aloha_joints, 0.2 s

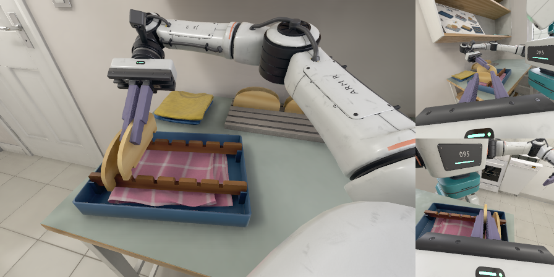R joints 109 27 -108 58 -17 106 -99, 436 -92 131, -61 55 -57, 67 74 0, 7. L joints 107 56 -116 73 13 83 82, 492 178 179, -13 -99 -1, -99 13 0, 35. Torso joints 131. Base. Head -37 38. Camera 139 -51 333, 63 -47 -61, -60 -80 0
[1.865, 0.976, -2.024, 1.278, 0.229, 1.454, 1.425, 0.27, 1.905, 0.463, -1.876, 1.011, -0.299, 1.859, -1.737, 0.06, 0.131, 0.000, 0.000, 0.000, -0.644, 0.662]

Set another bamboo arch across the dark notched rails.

[1.865, 0.976, -2.024, 1.278, 0.229, 1.454, 1.425, 0.27, 1.892, 0.460, -1.874, 1.015, -0.307, 1.851, -1.750, 0.00, 0.131, 0.000, 0.000, 0.000, -0.644, 0.662]
